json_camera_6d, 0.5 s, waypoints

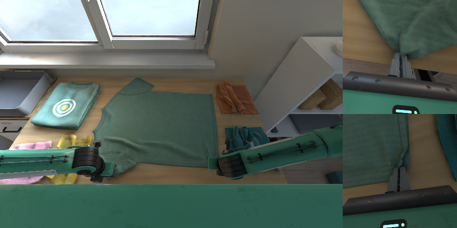R 204 232 682, 0 30 95, 100 7 -2, 3. L -281 274 645, 0 59 81, 100 1 0, 4. Base. Head 0 54. Camera 1461, 0 -58 -81
{"right": {"position": [0.204, 0.232, 0.682], "rotation": [0.076, -0.952, 0.297, 0.997, 0.073, -0.024], "gripper": 0.003}, "left": {"position": [-0.281, 0.274, 0.645], "rotation": [0.007, -0.808, 0.589, 1.000, 0.006, -0.004], "gripper": 0.004}, "base": [0.000, 0.000, 0.000], "head": [0.000, 0.948]}

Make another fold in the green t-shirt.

{"right": {"position": [0.210, 0.165, 0.666], "rotation": [0.071, -0.758, 0.648, 0.997, 0.070, -0.028], "gripper": 0.005}, "left": {"position": [-0.277, 0.128, 0.608], "rotation": [0.025, -0.656, 0.755, 0.999, 0.032, -0.005], "gripper": 0.000}, "base": [0.000, 0.000, 0.000], "head": [-0.001, 0.948]}
